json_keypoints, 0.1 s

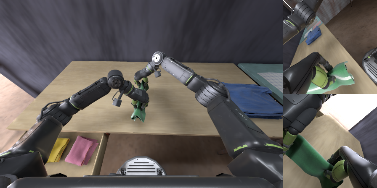R 562 6 907, 0 0 -100, 0 100 0, 10, tips 16 22 124, 21 48 125, 3 46 125, -12 47 121, -28 87 110. L 389 1 910, 0 0 -100, 1 100 -1, 10, tips 15 -22 124, 21 -47 125, 8 -47 126, -13 -49 123, -28 -88 110. Base. Head 0 49. Camera 102 0 1358, 66 0 -75, 0 -100 0
{"right": {"points": [562.5, 5.8, 1027.0, 562.5, -9.1, 907.0, 562.5, 20.6, 907.0], "thumb": [16.1, 22.3, 124.3], "index": [21.4, 47.7, 124.8], "middle": [3.1, 46.4, 124.9], "ring": [-12.4, 46.9, 121.3], "little": [-27.6, 87.4, 109.8]}, "left": {"points": [389.6, 1.7, 1029.6, 389.7, 16.0, 909.5, 389.2, -13.8, 909.6], "thumb": [14.6, -22.5, 124.0], "index": [21.2, -47.2, 124.6], "middle": [7.9, -47.4, 125.9], "ring": [-13.1, -48.9, 122.6], "little": [-28.4, -87.9, 109.7]}, "base": [0.0, 0.0, 0.000], "head": [0.000, 0.850]}

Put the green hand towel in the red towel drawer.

{"right": {"points": [563.8, 3.9, 1028.3, 563.9, -6.3, 908.3, 563.9, 13.7, 908.3], "thumb": [18.9, 57.6, 112.1], "index": [18.4, 29.2, 115.0], "middle": [5.0, 37.8, 119.9], "ring": [-12.5, 47.5, 121.2], "little": [-27.1, 88.4, 109.8]}, "left": {"points": [390.9, -0.5, 1030.0, 390.9, 8.7, 909.9, 390.6, -11.3, 910.0], "thumb": [18.6, -57.2, 111.7], "index": [19.0, -28.7, 115.4], "middle": [4.6, -37.5, 120.4], "ring": [-12.7, -47.3, 121.8], "little": [-28.0, -88.4, 109.8]}}
